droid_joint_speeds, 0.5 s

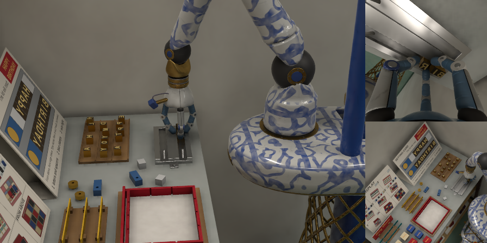R joints 4 23 -22 135 21 25 45, 352 -128 32, 0 0 -100, 3 -100 0, 26, tips 0 -23 147, 16 10 145, -19 10 145. Torso joints 527. Base. Camera 455 1406 851, -6 -89 -46, -100 8 -2

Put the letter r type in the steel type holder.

[0.01, 0.00, -0.01, -0.01, 0.00, 0.01, 0.01, 0.77, 0.000, 0.000, 0.000, 0.002, 0.002, 0.002, -0.003, 0.002, 0.002, 0.000, 0.000, 0.000, 0.000]
